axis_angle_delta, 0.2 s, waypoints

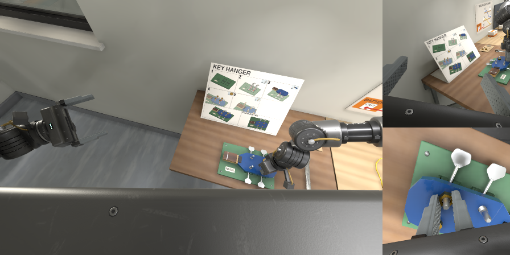R 291 -329 57, 0 0 -100, -30 95 0, 18. L 379 296 356, 47 -88 -7, -83 -41 -39, 110. Base. Camera 117 1 744, 50 0 -87, 1 -100 0

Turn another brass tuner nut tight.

right position: 0.0 0.0 0.0; rotation: 0.00 0.00 -1.00 11.5; gripper: 3.3
left position: 0.0 0.0 0.0
base: 0.0 0.0 0.0
